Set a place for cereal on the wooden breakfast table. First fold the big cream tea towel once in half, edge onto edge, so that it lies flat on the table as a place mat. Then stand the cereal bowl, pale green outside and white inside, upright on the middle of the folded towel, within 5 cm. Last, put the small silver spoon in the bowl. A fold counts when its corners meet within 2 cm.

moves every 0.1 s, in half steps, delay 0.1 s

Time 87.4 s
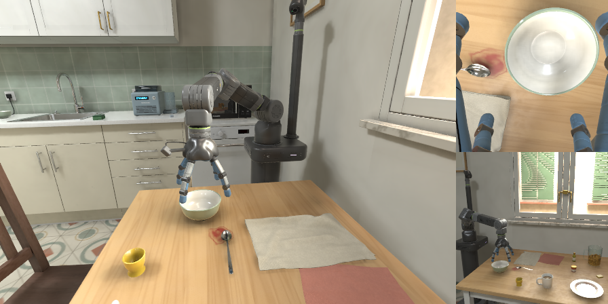C518 R477573396499600498548502588150t500414647i586500646m500585646r414500647e494501487

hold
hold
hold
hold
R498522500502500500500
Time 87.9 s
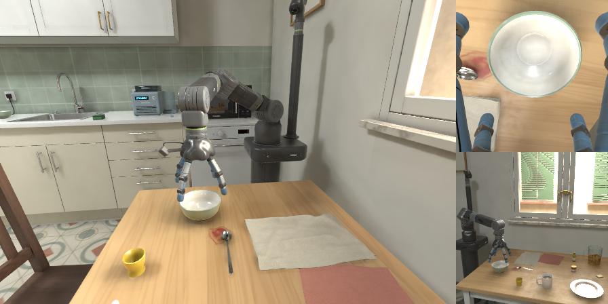C518 R476574398500600499549500587150t500414647i586500646m500585646r414500647e493501488

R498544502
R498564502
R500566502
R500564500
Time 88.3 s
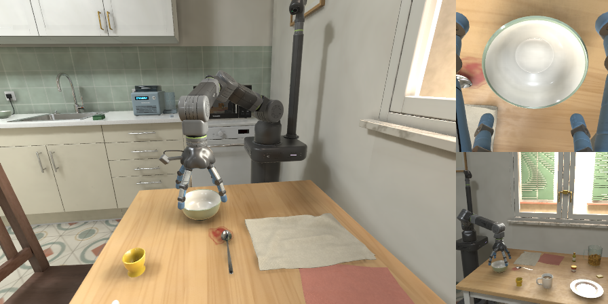C518 R475582398500600500549500587150t500414647i586500646m500585646r414500647e492504487

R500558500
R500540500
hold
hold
